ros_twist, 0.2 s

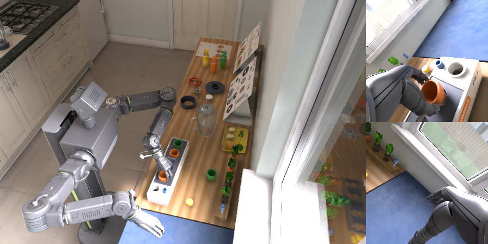R 468 -362 1111, 0 0 -100, 100 0 0, 81, tips 13 -10 103, 18 89 104, 3 90 105, -11 90 102, -24 88 86. L 411 2 957, 0 -2 -100, -87 50 -2, 47, tips 13 -11 104, 20 -70 106, 5 -70 105, -9 -35 47, -18 -35 43. Base. Camera 738 -881 2306, -17 68 -71, 97 24 0

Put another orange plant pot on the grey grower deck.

right_twist: {linear: {x: 0.000, y: 0.000, z: 0.000}, angular: {x: 0.00, y: 0.00, z: 0.00}}
right_gripper: {position: 0.081}
right_thumb: {thumb_x: 0.000, thumb_y: 0.000, thumb_z: 0.000}
right_index: {index_x: 0.000, index_y: 0.000, index_z: 0.000}
right_middle: {middle_x: 0.000, middle_y: 0.000, middle_z: 0.000}
right_ring: {ring_x: 0.000, ring_y: 0.000, ring_z: 0.000}
right_little: {little_x: 0.000, little_y: 0.000, little_z: 0.000}
left_twist: {linear: {x: -0.002, y: -0.001, z: -0.048}, angular: {x: 0.00, y: 0.00, z: 0.00}}
left_gripper: {position: 0.033}
left_thumb: {thumb_x: 0.000, thumb_y: 0.000, thumb_z: 0.000}
left_index: {index_x: 0.000, index_y: 0.000, index_z: 0.000}
left_middle: {middle_x: 0.000, middle_y: 0.000, middle_z: 0.000}
left_ring: {ring_x: 0.000, ring_y: 0.000, ring_z: 0.000}
left_little: {little_x: 0.000, little_y: 0.000, little_z: 0.000}
cmd_vel: {linear: {x: 0.000, y: 0.000}, angular: {z: 0.00}}
